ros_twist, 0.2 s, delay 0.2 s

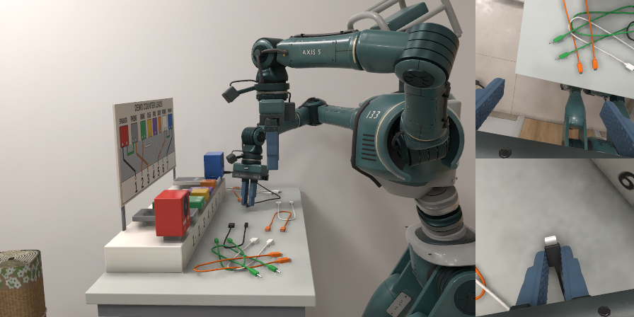R 461 -231 28, 10 17 -98, 86 -52 0, 16. L 362 319 244, 0 0 -100, 0 -100 0, 110. Base. Camera 334 1325 392, 10 -98 -14, -100 -10 -3

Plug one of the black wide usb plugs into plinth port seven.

right_twist: {linear: {x: 0.067, y: -0.096, z: 0.036}, angular: {x: 0.00, y: -0.01, z: -1.09}}
right_gripper: {position: 0.000}
left_twist: {linear: {x: 0.000, y: 0.000, z: 0.000}, angular: {x: 0.00, y: 0.00, z: 0.00}}
left_gripper: {position: 0.110}
cmd_vel: {linear: {x: 0.000, y: 0.000}, angular: {z: 0.00}}
